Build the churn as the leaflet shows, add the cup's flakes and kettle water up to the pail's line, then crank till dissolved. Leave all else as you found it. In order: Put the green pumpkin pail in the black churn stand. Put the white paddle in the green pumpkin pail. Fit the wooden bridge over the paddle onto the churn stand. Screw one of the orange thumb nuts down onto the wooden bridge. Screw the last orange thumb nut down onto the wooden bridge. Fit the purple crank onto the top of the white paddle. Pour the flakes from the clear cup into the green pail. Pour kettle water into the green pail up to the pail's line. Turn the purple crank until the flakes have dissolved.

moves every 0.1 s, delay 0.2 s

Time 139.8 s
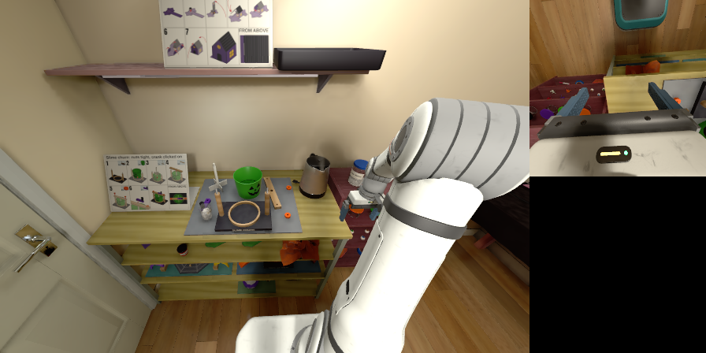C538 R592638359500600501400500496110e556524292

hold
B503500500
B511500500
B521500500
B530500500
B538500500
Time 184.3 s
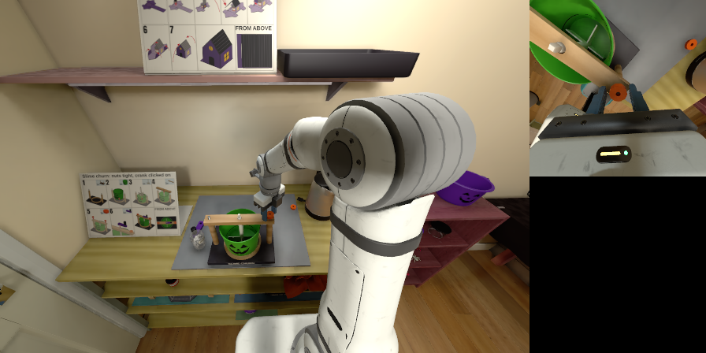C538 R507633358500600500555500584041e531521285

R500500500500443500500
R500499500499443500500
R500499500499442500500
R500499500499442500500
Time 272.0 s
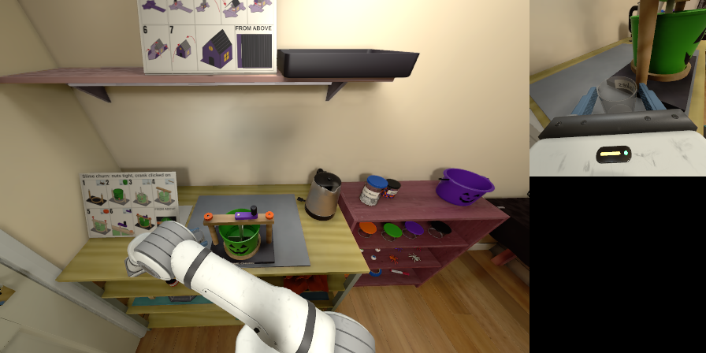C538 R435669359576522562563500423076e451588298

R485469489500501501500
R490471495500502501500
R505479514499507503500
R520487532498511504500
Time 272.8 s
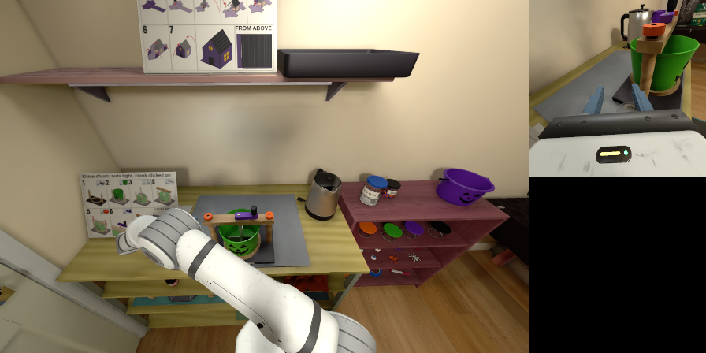C538 R438653369583529548550501413050e458582307

R547494538499510504500
R551493533500508503500
R554493529500508503500
R555494528501507503500
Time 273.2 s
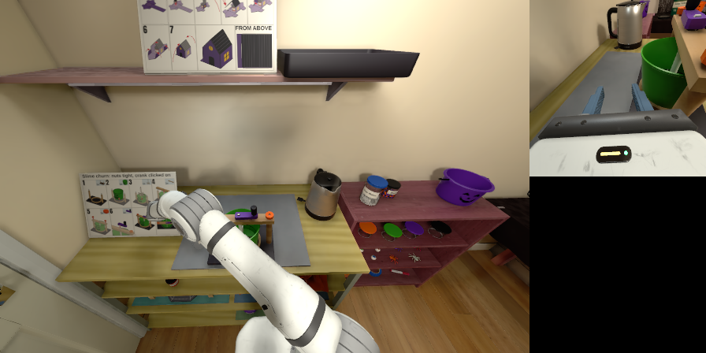C538 R456651386588536533534502406050e468578320

R556494527501507502500
R557493526500507502500
R556494527500507502500
R556494528501506502500
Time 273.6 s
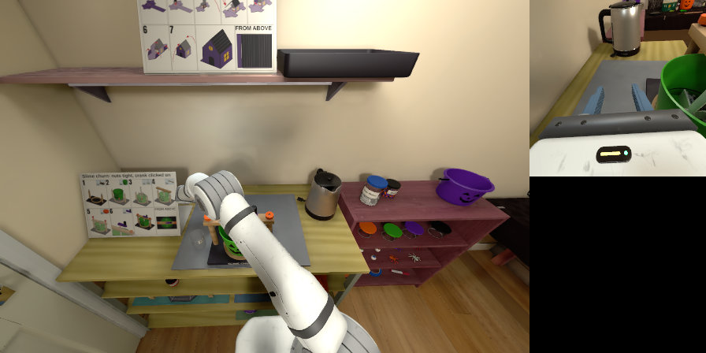C538 R478648398589538524524504403050e480572328

R556494527501506502500
R556493527500505502500
R556493528500504501500
R555493528501503501500
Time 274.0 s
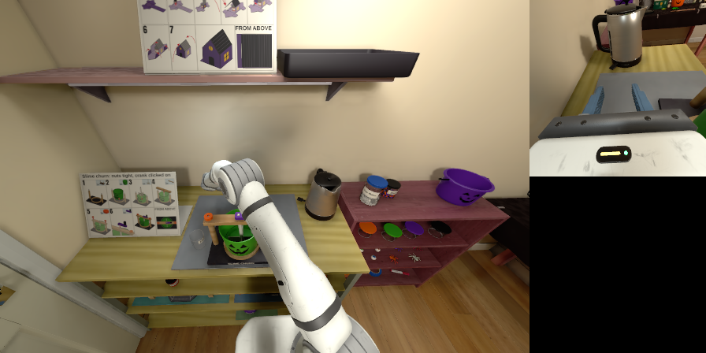C538 R502646409590541516515505401050e493569336

R555493528501503501500
R556493528501503500500
R556494528500502500500
R556494528500502500500
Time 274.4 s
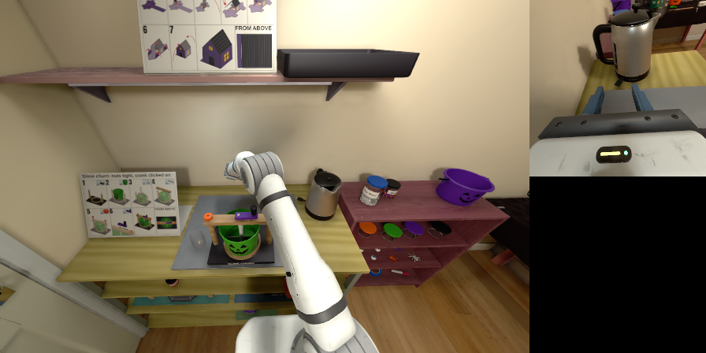C538 R525643421590543511510506401050e506569342

R555492528501502500500
R554493527501502500500
R547494524501502501500
R539495520
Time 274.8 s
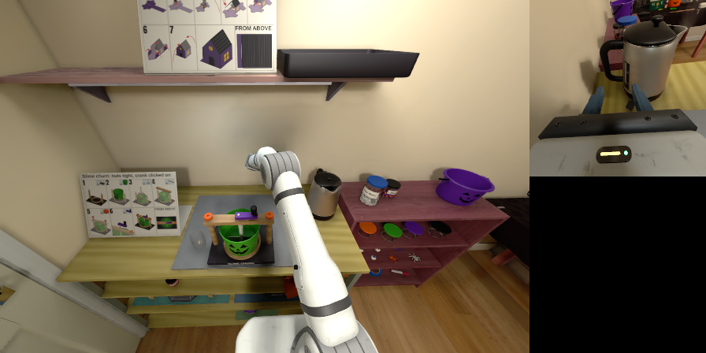C538 R550640434590543508506506400050e518573348

R526496513500501500500
R516498508
R507499504
hold
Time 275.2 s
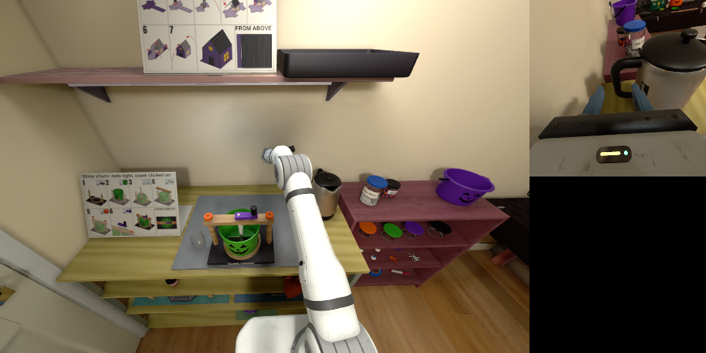C538 R563639440590543506504506400050e524577352

hold
hold
hold
R507503500
R514507501
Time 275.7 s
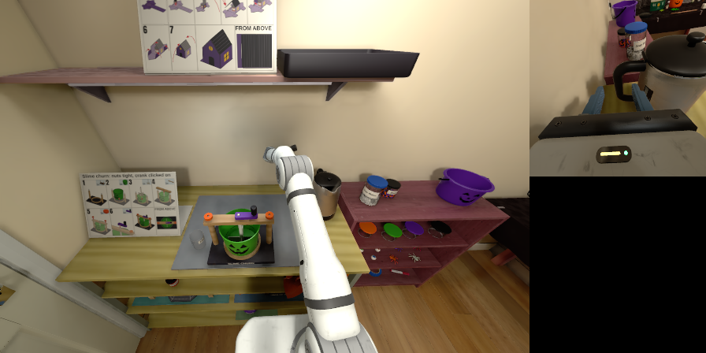C538 R563639441590543506504507400050e525577352

R524512501500501500500
R529515502
R530515502
R529513502
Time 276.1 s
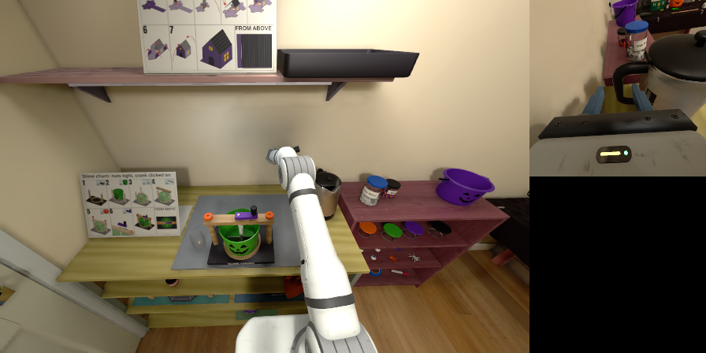C538 R570642441590543506503507400050e529579353

R523511501
R517508501
R508503500
hold
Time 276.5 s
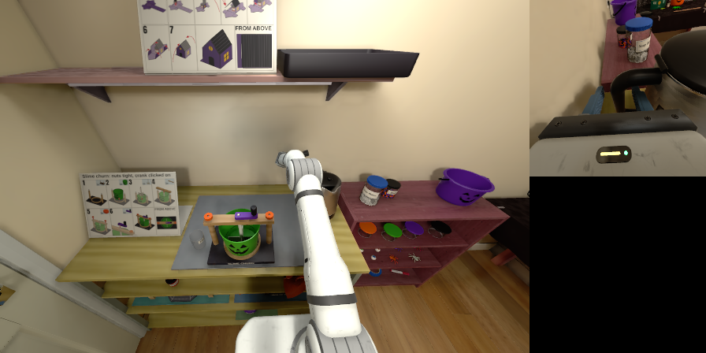C538 R581648442590543506503507400050e534582355

hold
R500500500500500500460
R500500500
hold
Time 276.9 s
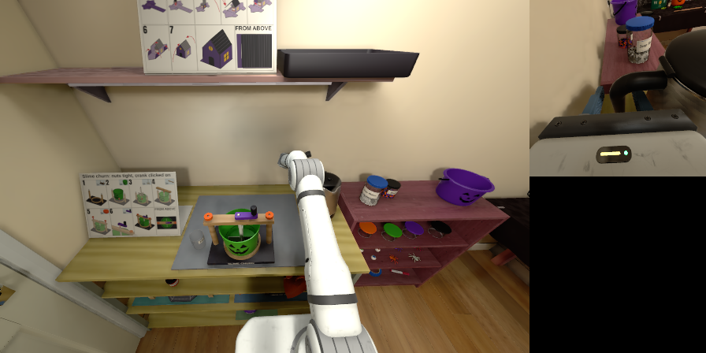C538 R582648442590543506503507400050e534582355

hold
hold
hold
hold
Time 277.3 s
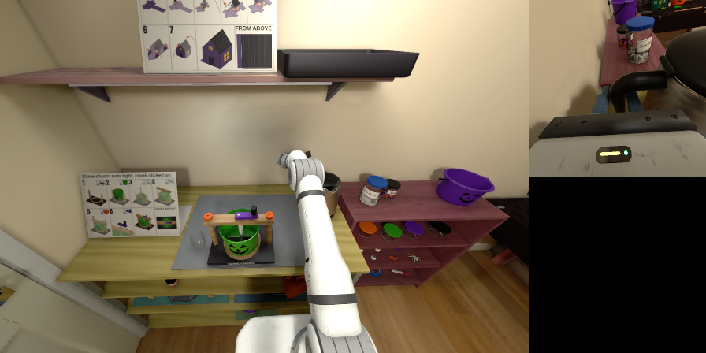C538 R582648442590543506503507400023e534582355

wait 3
R500495497503500500500
R500490493506500500500
R500482486510500501500
R500476481514500501500
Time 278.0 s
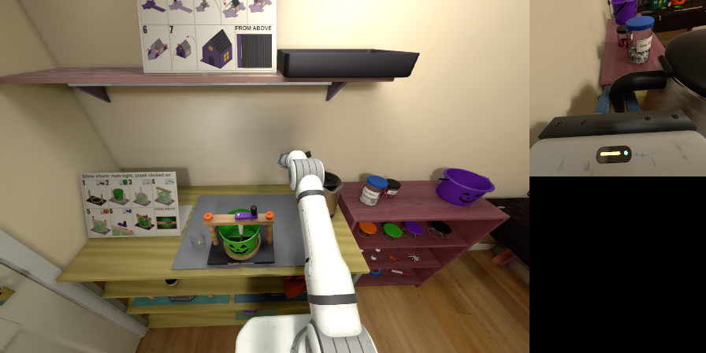C538 R582648441590543506503508400023e534578353

R500473478515500501500
R500474477515501501500
R500475476514501501500
R500475476513501501500
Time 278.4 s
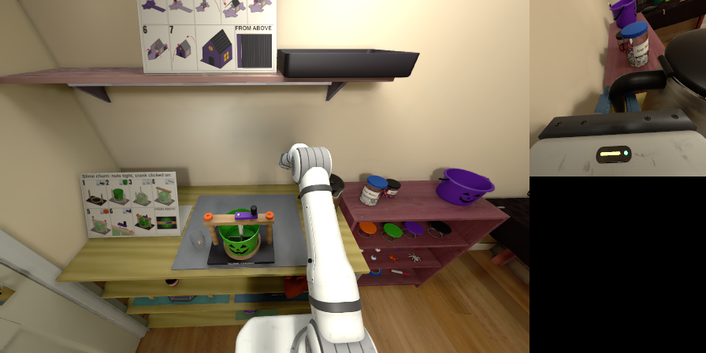C538 R582639434590542516504528404023e535562344

R500473482509501501500
R498470489504501500500
R490469495498500499500
R479473496496498499500
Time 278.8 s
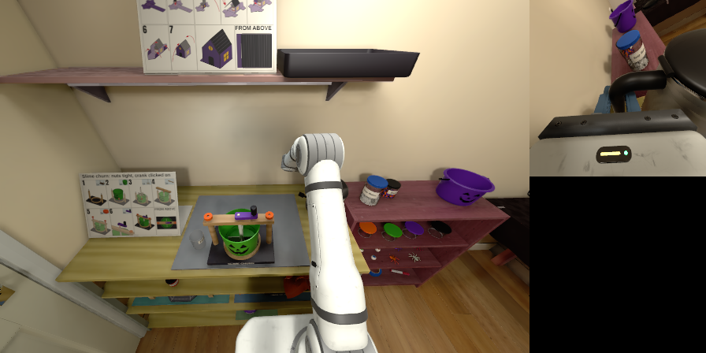C538 R583630426589539524503547412023e535551335

R463481499496496500500
R449488501497494499500
R441494500497493499500
R439494500497492499500
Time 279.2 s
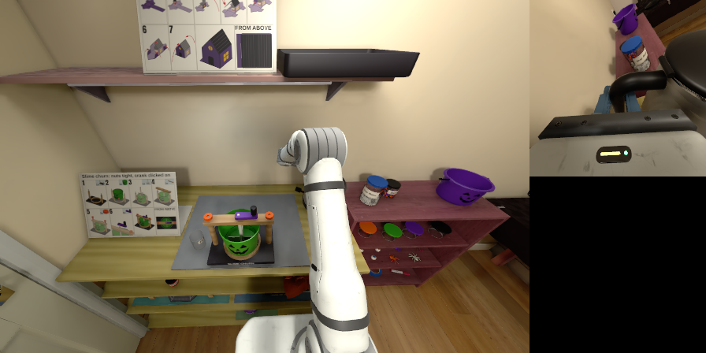C538 R569622426588539528507546412023e529548332

R440494499496492499500
R441493499496492499500
R440494499497492499500
R440494499497492498500
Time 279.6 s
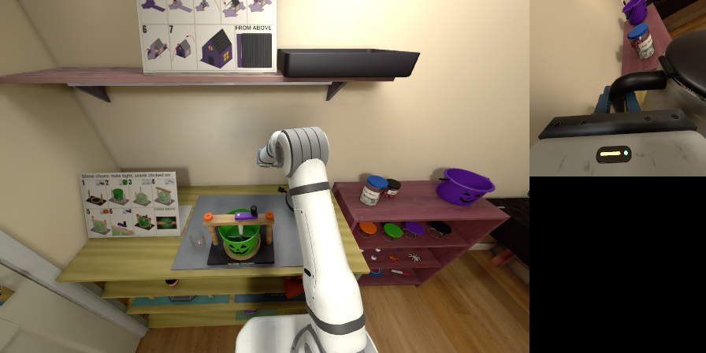C538 R547621426585539536515546413023e518547329

R440495498496492498500
R441495498496492498500
R441494497497492499500
R441494497497492498500
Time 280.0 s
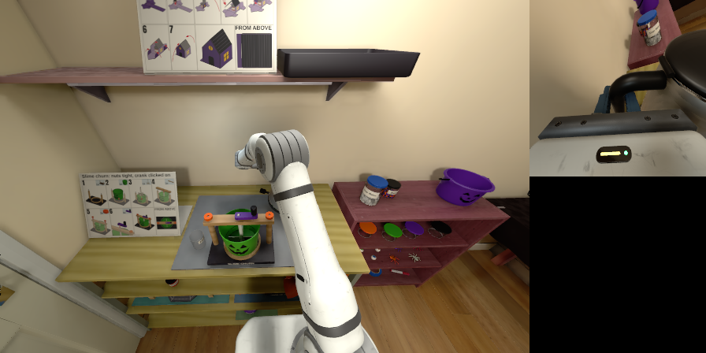C538 R523620426581539544525546415023e508549327

R440494496497492498500
R441494496497492498500
R441495496497492498500
R441494496497492498500
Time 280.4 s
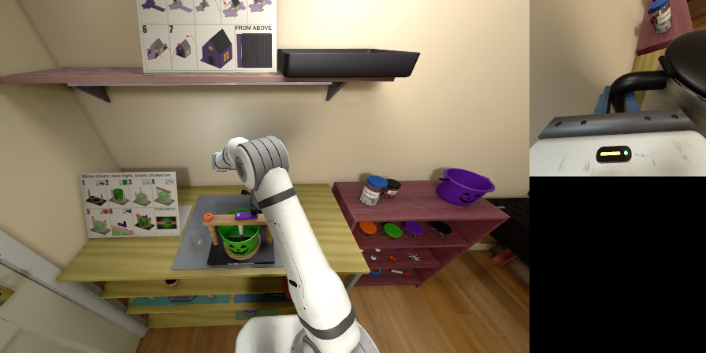C538 R498620425576539553534546418023e498553324

R441495496497492498500
R442494495497492498500
R442494494497492498500
R443493494498492498500
